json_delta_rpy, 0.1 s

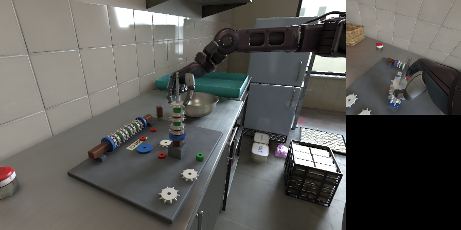R 489 -200 193, -12 44 -89, 97 26 0, 21, tips 12 15 105, 12 60 106, 6 37 55, -8 36 48, -19 34 44. Base. Camera 156 186 372, 62 -68 -40, -74 -67 -1

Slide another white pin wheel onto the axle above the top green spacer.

{"arm": {"position": {"x": 0.1, "y": 0.0, "z": 3.2}, "grip": 0.34, "thumb": {"thumb_x": -0.1, "thumb_y": -3.3, "thumb_z": 0.0}, "index": {"index_x": 0.0, "index_y": 4.3, "index_z": 0.1}, "middle": {"middle_x": 0.0, "middle_y": 0.0, "middle_z": 1.0}, "ring": {"ring_x": 0.0, "ring_y": 0.0, "ring_z": 1.0}}}
